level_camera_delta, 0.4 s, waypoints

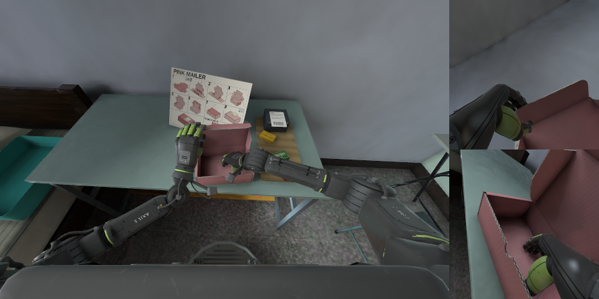R 31 637 363, 0 100 0, -63 0 78, 77, tips 14 2 125, 21 95 126, 4 93 124, -13 97 122, -27 97 106. L -77 409 389, 26 19 95, 1 98 -20, 25, tips 15 -27 124, 21 -66 125, 4 -67 125, -13 -67 122, -28 -69 109. Base. Head 0 53. Camera 1434, 0 79 61, 100 0 0

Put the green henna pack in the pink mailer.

R504493495499500499505t501497500i500500500m500504501r500500500l500501500 L466482494469493498510t500505500i500495500m500495500r500494500l500495500 B500500500
